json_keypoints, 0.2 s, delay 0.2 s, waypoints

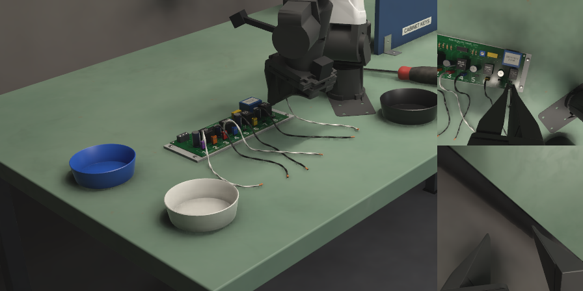R 301 -244 127, 0 -2 -100, -6 100 -2, 75. L 202 402 46, 17 -20 -97, -75 -66 1, 7. Camera 297 1539 503, 0 -90 -43, -100 3 -7
{"right": {"points": [301.2, -241.0, 246.8, 303.7, -291.0, 127.8, 298.3, -196.2, 125.8]}, "left": {"points": [182.0, 426.0, 162.2, 191.6, 393.1, 46.4, 212.0, 411.0, 46.1]}}

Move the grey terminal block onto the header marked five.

{"left": {"points": [204.4, 444.7, 180.4, 216.8, 414.3, 64.6, 231.8, 427.6, 64.5]}}
